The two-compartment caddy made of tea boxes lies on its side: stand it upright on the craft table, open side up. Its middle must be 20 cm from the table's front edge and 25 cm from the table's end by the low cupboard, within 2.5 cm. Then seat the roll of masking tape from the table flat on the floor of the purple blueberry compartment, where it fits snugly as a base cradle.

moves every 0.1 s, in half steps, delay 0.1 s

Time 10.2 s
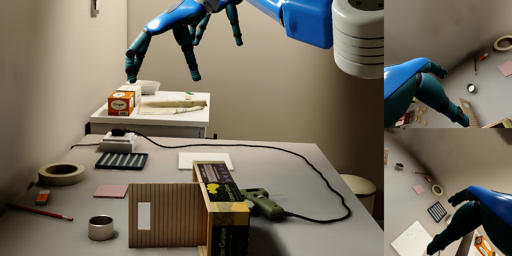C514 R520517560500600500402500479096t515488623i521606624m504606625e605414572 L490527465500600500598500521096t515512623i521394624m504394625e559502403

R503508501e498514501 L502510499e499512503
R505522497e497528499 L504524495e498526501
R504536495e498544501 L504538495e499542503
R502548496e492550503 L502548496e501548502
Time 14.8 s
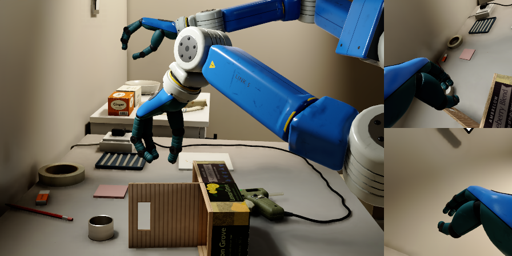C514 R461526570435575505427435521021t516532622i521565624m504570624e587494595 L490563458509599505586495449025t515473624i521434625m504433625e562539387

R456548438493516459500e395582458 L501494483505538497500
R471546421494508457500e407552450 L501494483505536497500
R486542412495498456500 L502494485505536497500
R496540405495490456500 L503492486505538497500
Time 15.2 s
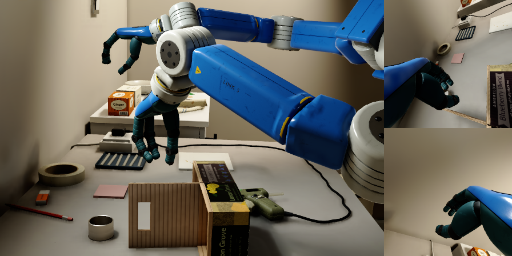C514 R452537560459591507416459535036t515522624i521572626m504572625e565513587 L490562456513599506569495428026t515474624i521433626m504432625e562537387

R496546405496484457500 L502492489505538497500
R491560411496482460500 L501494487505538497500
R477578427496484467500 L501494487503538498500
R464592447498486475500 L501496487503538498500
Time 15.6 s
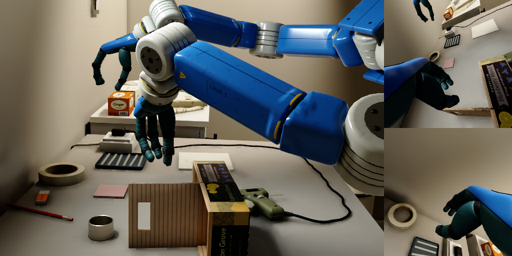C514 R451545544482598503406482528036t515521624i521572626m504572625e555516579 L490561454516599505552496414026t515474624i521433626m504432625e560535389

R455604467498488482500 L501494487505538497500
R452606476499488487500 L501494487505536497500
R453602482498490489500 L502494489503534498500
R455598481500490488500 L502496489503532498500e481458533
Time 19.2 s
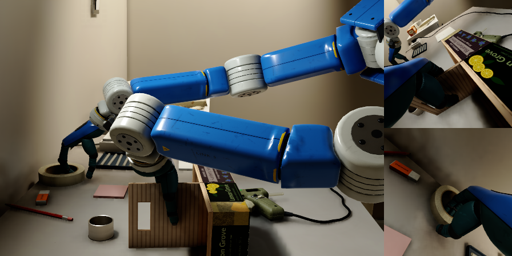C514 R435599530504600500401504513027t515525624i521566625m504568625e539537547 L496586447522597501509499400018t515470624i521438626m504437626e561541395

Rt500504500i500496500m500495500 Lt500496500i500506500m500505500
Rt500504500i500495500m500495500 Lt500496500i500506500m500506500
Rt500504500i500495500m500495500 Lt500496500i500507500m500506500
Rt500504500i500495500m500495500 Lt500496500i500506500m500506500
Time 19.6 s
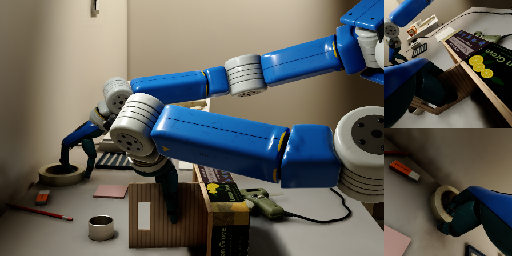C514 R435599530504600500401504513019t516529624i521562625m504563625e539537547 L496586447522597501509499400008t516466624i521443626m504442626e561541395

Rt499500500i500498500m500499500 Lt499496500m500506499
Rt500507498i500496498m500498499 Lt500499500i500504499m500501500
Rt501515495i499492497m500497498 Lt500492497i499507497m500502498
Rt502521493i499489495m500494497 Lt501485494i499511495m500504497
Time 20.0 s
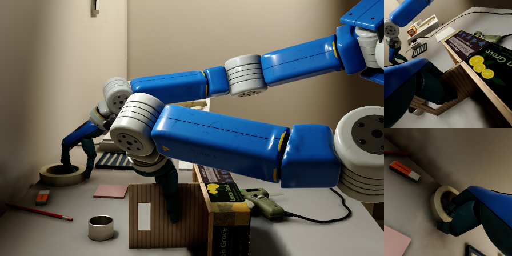C514 R435598530504600500401504513016t515529625i521560626m504561626e539537547 L496586447522597501509499400002t515464625i521448626m504447626e561541395

Rt502519494i499489496 Lt502480492i498514494m500506497
Ri500487496m500493497
R504488500i500488496 L504488500499500503500
R503478501 L504474500500502507500i501514494
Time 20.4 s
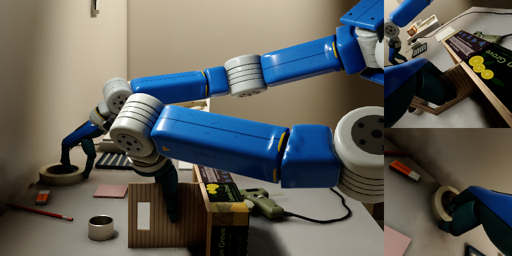C514 R435599530504600500401504513013t516532624i521559625m504561625e539537547 L496586447522597501509499400000t515463624i519449626m504448625e561541395

R503458501 L504450500501502513500e505490471
R503440498 L508426502502502522500
R511418495e500468526 L512416507502504529500
R521404492e508462538 L516422514502506537500
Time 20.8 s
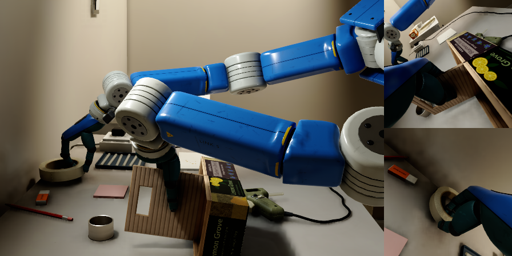C514 R435593531504600500401504513013t516532624i521559625m504561625e539535549 L496579448515599502508500400000t515463624i523450625m504448625e562540390

R534398490e511460547 L515434519502506541500
R546402487 L517440523504506543500
R554406484 L515442524504506543500
R558410482 L516448525502506541500
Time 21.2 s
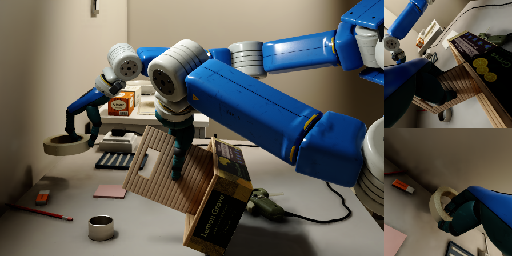C514 R440576529504600500401503513013t516532624i521559625m504561625e541528558 L497566451489599503504503400000t515463624i523450625m504448625e565541382

R560410486500498500500 L518454531504506543500
R560410490499494498500 L520462539504506543500
R559422500500486496500 L521472548504506543500
R555442512502476492500 L522482557501506542500
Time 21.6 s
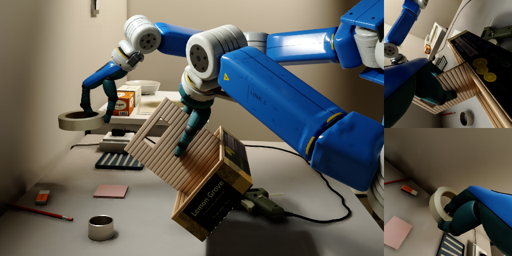C514 R451560527504600500401504512013t516532624i521559625m504561625e545522567 L499558457462592505499505400000t515463624i523450625m504448625e568543378

R545470526502470489500 L524492563501506542500
R531494534503468486500 L525498569501506542500t503481492
R521512536501466487500 L526502571504506543500
R516518537502466489500 L526502574504508543500
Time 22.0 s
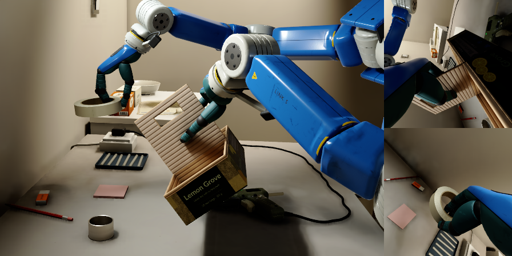C514 R460553532511599503401511492013t516532624i521559625m504561625e550518574 L502555471436577508493505400000t515463624i523450625m504448625e571550380

R515520538502466489500 L526502574504508543500
R515518538504466488500 L526502574502506544500
R515520538504466488500 L526504571504506543500
R516520537502466489500 L526504571504506543500
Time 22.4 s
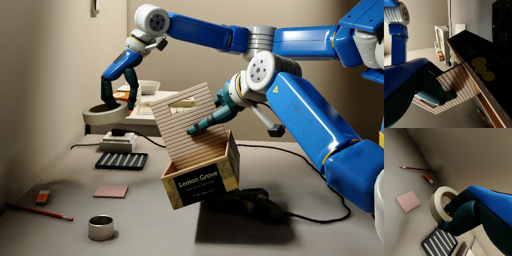C514 R463558539517598508406519471013t516532624i521559625m504561625e552519575 L506556485418556512487504401000t515463624i523450625m504448625e573558387

R518520536502468489500 L524504570502506541500
R516516533502470489500 L522502569501506539500
R514514526504474491500 L519500559502506537500t504481493m501506497
R510510520503480493500 L517502546502504529500
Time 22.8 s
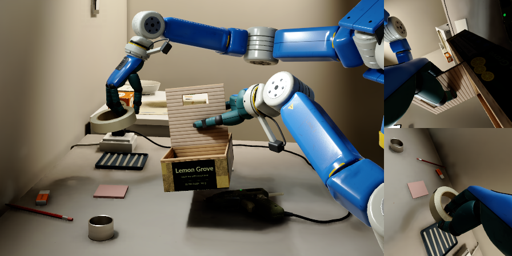C514 R465562545522597513415525455013t516532624i521559625m504561625e552520576 L509556497408535516483502401000t515463624i523450625m504448625e576564393

R509504513502486496500 L511500529501502521500
L509498513
L504496502
hold
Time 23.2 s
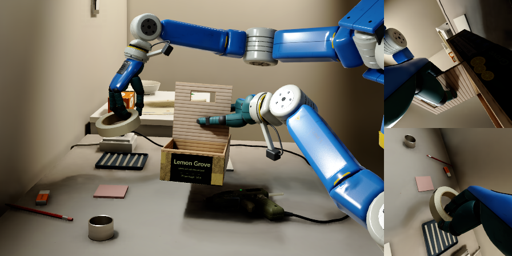C514 R466564549524596516421529446013t516532624i521559625m504561625e552520575 L511556504404521518481500402000t516463624i523450625m505448625e579569399

hold
hold
hold
B496497501
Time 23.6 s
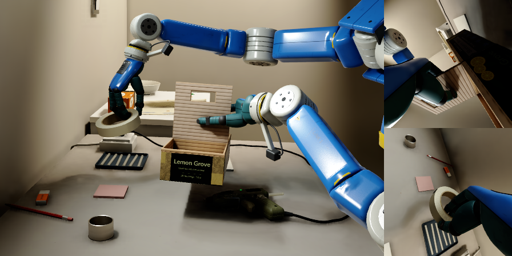C514 R466564549524596516421529446013t516532624i521559625m504561625e552520575 L511556504404521518481500402000t516463624i523450625m505448625e579569399

B490492502
Lt504480492 B481485504
R506496506498500501500 B474478506
R507496507 B467472508
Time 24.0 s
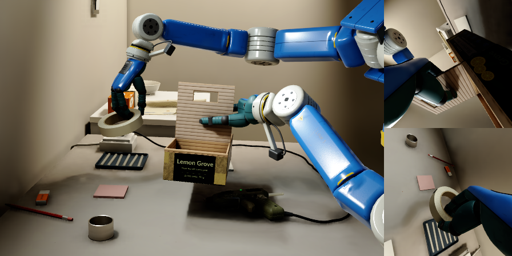C514 R469564550524596517421529446013t516532624i521559625m504561625e554520578 L513556506404522518482500402000t516463624i523450625m505448625e583568402

B461467510
B456463511
B451459512
B448457512
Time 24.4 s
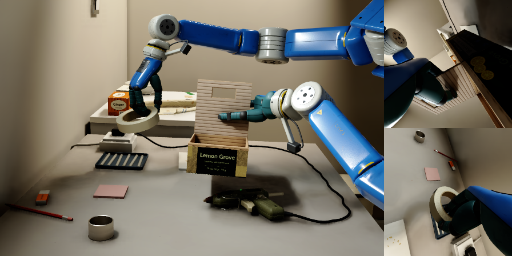C514 R479564563524596517423529444013t516532624i521559625m504561625e564520592 L525556519404521515484500401000t516463624i523450625m505448625e597568417

B445454513
B444453513
B444453513
B445454513
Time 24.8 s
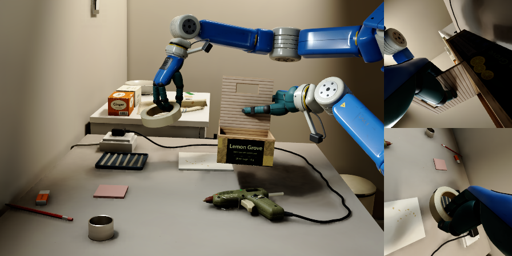C514 R495564582523596518425529441013t516532624i521559625m504561625e580520617 L543556541403521511489500401000t516463624i523450625m505448625e621568444

B449457512
B451459511
B455463510
B460467510
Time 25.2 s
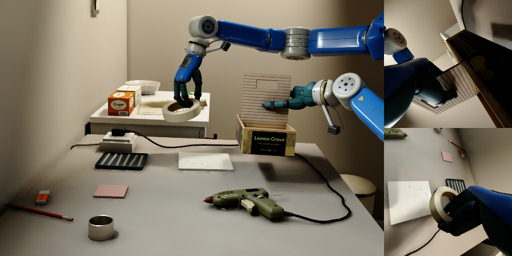C514 R507564597522596518427528438013t516532624i521559625m504561625e589520632 L555556557403521508492500400000t516463624i523450625m505448625e634568459

Li496514494 B467472508
B474478506
B482485504
Li502512495 B490491503
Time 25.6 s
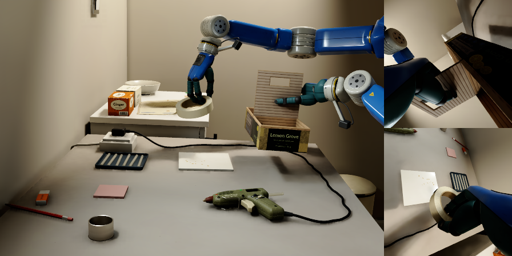C514 R515564609521596518428528437013t516532624i521559625m504561625e597520645 L565556570402521506494500400000t516462624i518449626m505449625e646569473

hold
hold
Lt502481493i501515494m500503498
hold
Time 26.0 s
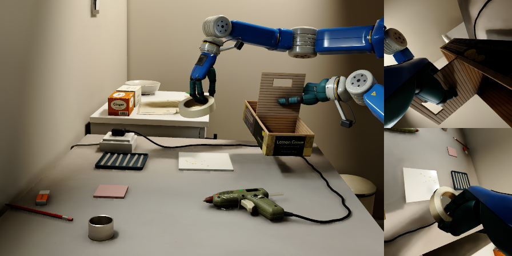C514 R517564610522596519428529436013t516532624i521559625m504561625e598520648 L566556572402521505495500400000t518462623i520448626m505449624e648569476

Lt500482493
Li497516493m500505497
hold
hold
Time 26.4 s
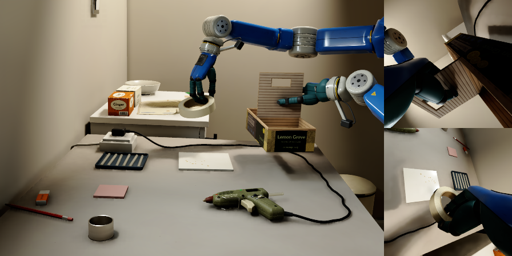C514 R517564610522596519429529436013t516532624i521559625m504561625e598520648 L566556572402521505494500400000t519462624i523448626m504448625e648568476

hold
hold
L486518502501500497500
L469542504500500496500t499482493i500515494
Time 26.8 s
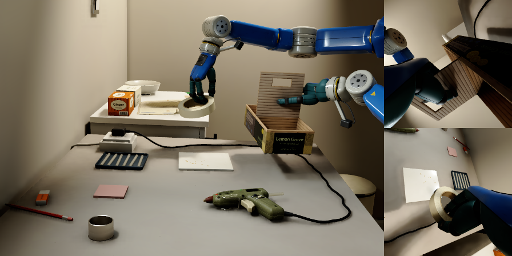C514 R517564610522596519429529436013t516532624i521559625m504561625e598520648 L566556572402521505495500400000t518462624i520448626m504448624e648568476

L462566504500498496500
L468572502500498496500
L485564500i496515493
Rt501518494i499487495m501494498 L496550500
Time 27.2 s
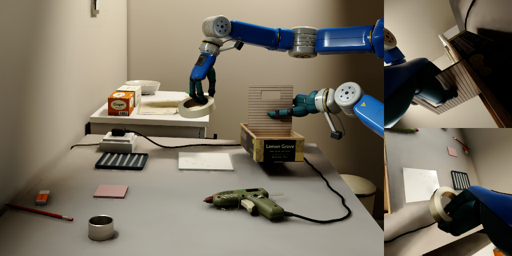C514 R516564610522596519429529436013t516532624i521559625m504561625e598520648 L560567573403524504495500400000t518463624i525450626m504447625e649570479

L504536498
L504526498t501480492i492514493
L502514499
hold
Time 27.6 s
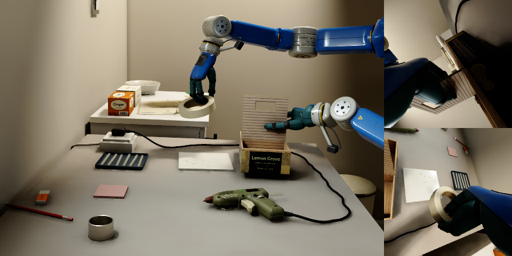C514 R517564610522596519429529436013t515532624i521559625m505561625e598520648 L559575573403525505495501400000t514463624i527451625m504448624e651572480

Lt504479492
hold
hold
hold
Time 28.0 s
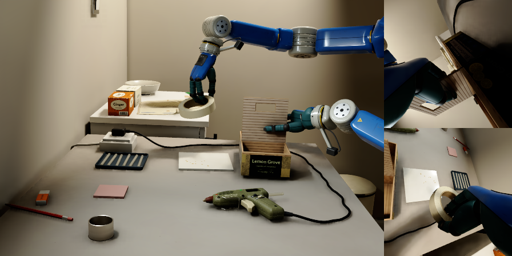C514 R517564610522596519429529436013t515532624i521559625m505561625e598520648 L559576573403525505495500400000t515464624i524451625m504449624e652573480

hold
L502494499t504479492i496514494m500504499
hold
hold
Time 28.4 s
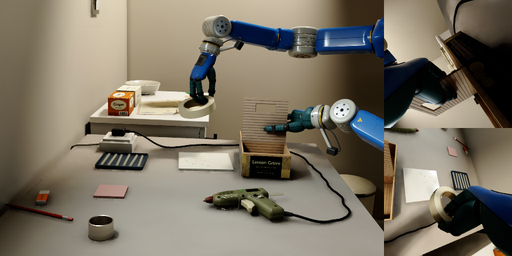C514 R517564610522596519429529436013t515532624i521559625m505561625e598520648 L559576573403525505495500400000t516463624i521450626m504449625e651572480

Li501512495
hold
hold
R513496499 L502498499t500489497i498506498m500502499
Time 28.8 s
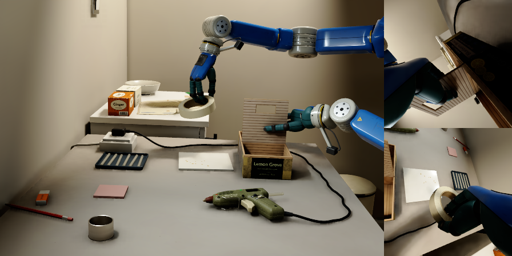C514 R517564610522596519429529436013t515532624i521559625m505561625e598520648 L559576573403525505495500400000t517463624i521449626m504448625e651572480

R525496497 Lt499500500i497501500m500501500
R539496498 Lt499502500i497498500m500498500
R549496497 Lt500504500i499496500m500496500
R564496495 Lt500509499i498485499m500487499
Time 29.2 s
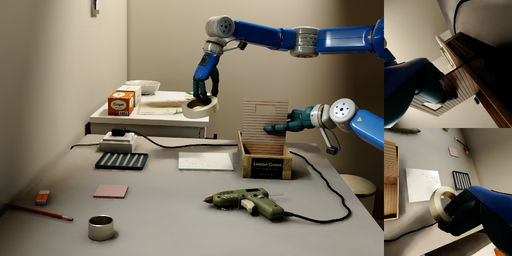C514 R520564610521596519428529436013t515532624i521559625m505561625e600520651 L559576573403525505495500400002t516465625i520449626m504448625e651572480

R574496494500498500500 L506496499t500523499i499472499m500480500
R582494495 L519492498t499523499i500472498m500477500
R583494494 L539488498t499513500i502482499
R585496494 L566480496t499503500i502494500
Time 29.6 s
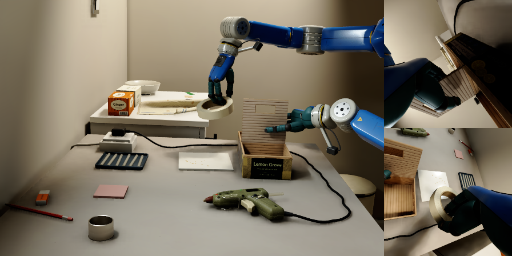C514 R532564610521596519429528436013t515532624i521559625m505561626e608518660 L560576573403525505495500400040t516483624i518427625m504429625e652573480

R585496494 L588474494
R583496494 L605470493
R583494494499498498500 L608468485
R583496494 L588468457i501500500
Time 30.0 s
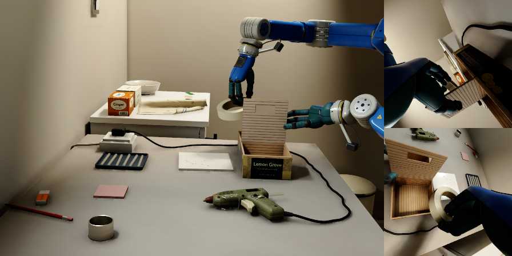C514 R548564609521596519429528436013t515532624i521559625m505561626e618512668 L574572572403525505495500400051t515486624i520420625m504421625e659577477

R582498491e545438521 L560472426
R570508481 L528476399e537480408
R556518468502500499500 L508478388
R533526458 L497480389
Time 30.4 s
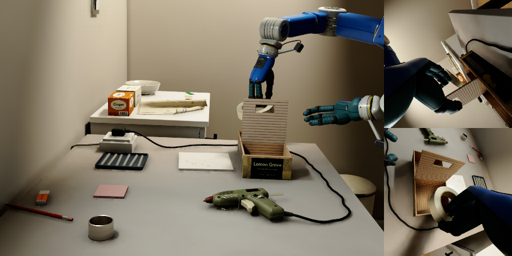C514 R562564607521596519430529435013t515532624i521559625m505561626e626501672 L587567561403525505495500400051t515486624i521420625m504421625e668578465

R514526458 L495482399
R501524464 L495486418
R500518471 L497488437
R501508482t503518494m500493497 L498492463
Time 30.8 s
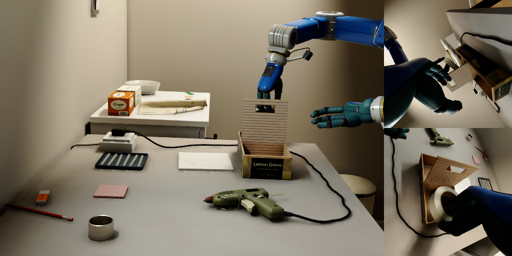C514 R566570600522596520430530435013t515532624i521559625m505561626e623507671 L586564542403525505495500400051t515486624i521420625m504421625e673569448

R503502492
hold
hold
hold
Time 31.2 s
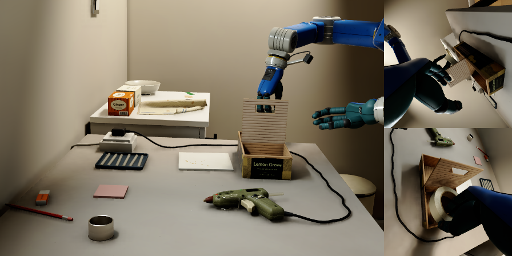C514 R566571598522596520430530435013t516532624i521559625m505561625e622510670 L585564537403525505495500400051t515486624i521420625m504421625e674566444

hold
hold
L504498498
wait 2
R495500489
R490504478
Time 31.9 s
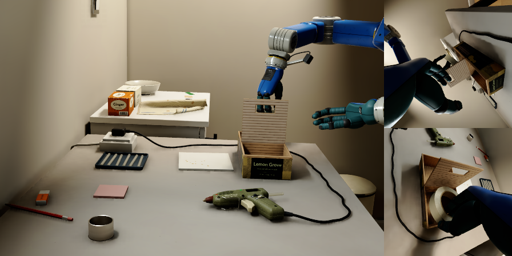C514 R566571598522596520430529435013t516532624i521559625m505561625e622510670 L585564537403525504495500400051t515486624i521420625m504421625e675566444

R489516476498498501500
R493526485
R499536494
R501536497
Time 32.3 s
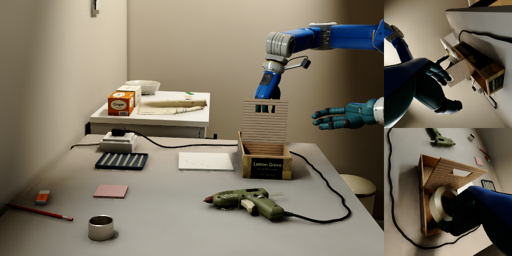C514 R564576594522596520430529434013t516532624i521559625m505561625e619516668 L585564537403525504495500400051t515486624i521420625m504421625e675566444

R502536499
R502536499
R504536498501500502500
R504536498
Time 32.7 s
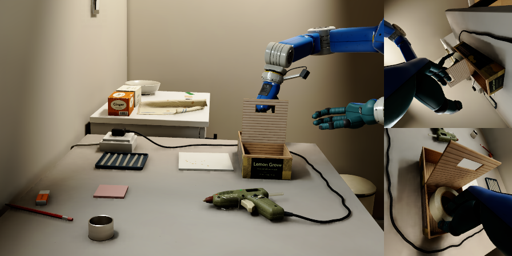C514 R564583594521596520430529434013t516532624i521559625m505561625e619519668 L585564537403525504495500400051t515486624i521420625m504421625e675566444

R504536498
R502536499
R502536499
R502534499
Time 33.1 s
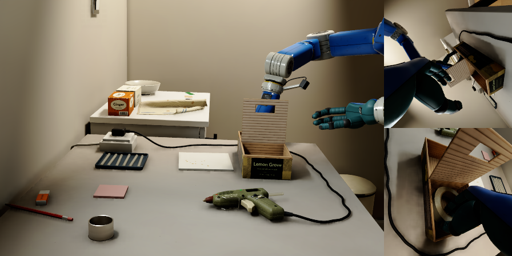C514 R564591594521596520430529435013t516532624i521559625m505561625e619523667 L585564537403525504495500400051t515486624i521420625m504421625e675566444

R504530498
R502524499
R502514499
Rt501520493i500490496m500496498
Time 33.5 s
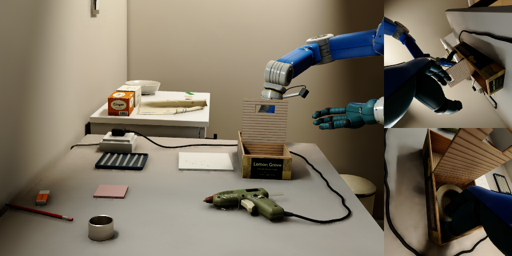C514 R564596594521596520430528434013t516530625i521557625m505559624e619527667 L586564537403525504495500400051t515486624i521420625m504421625e675566444

hold
hold
R502502499t500516496i499493498m500498500
R502506499t500505499i500498499m500499500
Rt500499500i500501500m500501500
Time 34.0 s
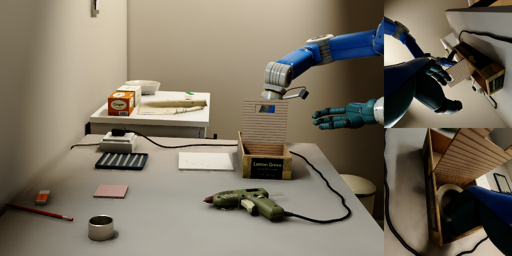C514 R564597594520596519430528434014t516529625i521557624m505558624e619528667 L585564537403525504495500400051t515486624i521420625m504421625e675566444

R502496499t500497500i500503500m500503500
R502478499t500496499i500505500m500505500
R502454499i500504500
R502420499t500499499i500504500m500503500
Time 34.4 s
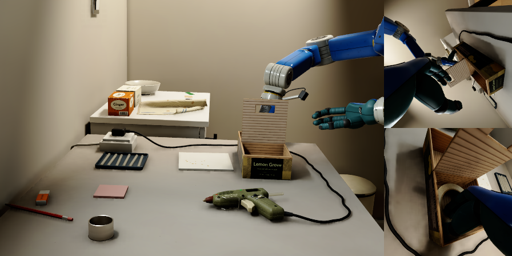C514 R564596594521596520430529434021t516525625i521561624m505562624e619526667 L585564537403525504495500400051t515486624i521420625m504421625e675566444

R503394501t500501500i500504501m500503501
R504380518t499502500
R504380538i500503501m500503501
R506388555
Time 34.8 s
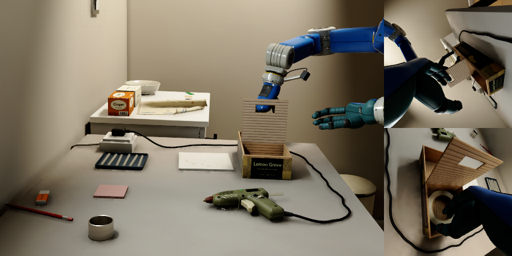C514 R564580595521596520430529434025t516525624i521565625m505565625e619518669 L585564537403525505495500400051t515486624i521420625m504421625e675566444

R507402563
R506422557t500501500
R503440545
R503464525
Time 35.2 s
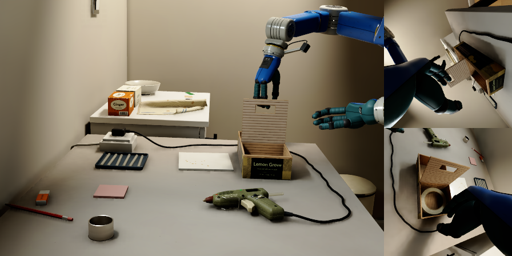C514 R565562606520596520430528434025t515526624i521566625m505567625e628499672 L585564537403525505495500400051t515486624i521420625m504421625e675566444

hold
hold
hold
R502498499
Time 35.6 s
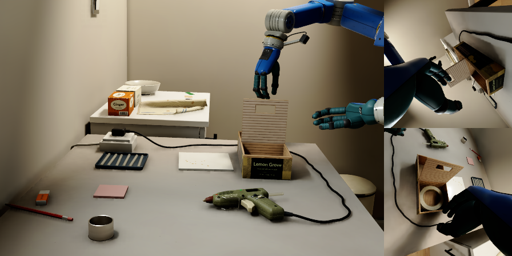C514 R565558609521596520430529434025t515527624i521566625m505567625e630493672 L585564537403525504495500400051t515486624i521420625m504421625e675566444

hold
R502498499
hold
hold
